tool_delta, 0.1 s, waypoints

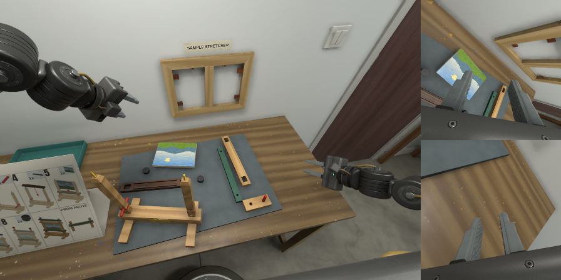R 384 600 392, -46 59 66, 20 -66 73, 26. L -256 351 446, 20 74 64, 73 -55 41, 52. Base. Camera 696, 0 75 66, 100 0 0

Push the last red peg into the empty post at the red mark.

R515489499505503506500 L485491507503497493500 B500500500
